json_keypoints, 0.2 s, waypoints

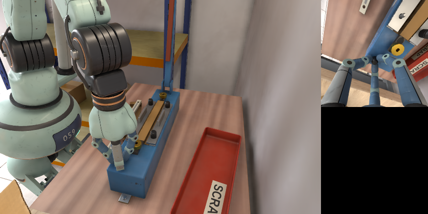R 370 -196 92, 1 1 -100, 100 7 1, 11, tips 0 -14 146, 14 6 147, -10 7 146. Base. Camera 570 -490 453, -28 79 -54, 94 33 1
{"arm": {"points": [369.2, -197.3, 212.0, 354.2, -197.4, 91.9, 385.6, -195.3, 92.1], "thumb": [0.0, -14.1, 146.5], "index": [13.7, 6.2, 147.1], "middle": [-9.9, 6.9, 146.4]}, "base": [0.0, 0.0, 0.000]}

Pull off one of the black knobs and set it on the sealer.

{"arm": {"points": [369.2, -197.2, 211.2, 350.8, -197.5, 91.1, 388.9, -195.0, 91.3], "thumb": [0.0, -18.1, 146.4], "index": [17.2, 8.8, 147.1], "middle": [-13.4, 9.0, 146.3]}}
